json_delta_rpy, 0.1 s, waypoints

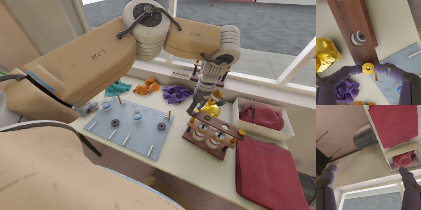R 460 -432 370, 40 -10 -91, 26 97 0, 126, tips 0 -74 146, 0 74 147. L 470 106 199, 0 1 -100, -96 26 0, 21, tips 0 19 130, 0 -19 131. Base. Head 36 48. Camera 91 44 627, 54 39 -74, 59 -81 0

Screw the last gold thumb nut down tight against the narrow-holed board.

{"right": {"position": {"x": 0.2, "y": 0.1, "z": 0.3}, "rotation": {"roll": 0.1, "pitch": 0.5, "yaw": 0.2}, "thumb": {"thumb_x": 0.0, "thumb_y": 0.1, "thumb_z": 0.0}, "index": {"index_x": 0.0, "index_y": -0.1, "index_z": 0.0}}, "left": {"position": {"x": 0.1, "y": 0.4, "z": -0.2}, "rotation": {"roll": -0.5, "pitch": -0.1, "yaw": 3.4}, "grip": 0.04, "thumb": {"thumb_x": 0.0, "thumb_y": -3.3, "thumb_z": -2.8}, "index": {"index_x": 0.0, "index_y": 9.9, "index_z": -5.0}}, "base": {"forward": -0.2, "left": 1.1, "turn_left": 0.0}, "head": {"pan": -0.7, "tilt": 0.0}}
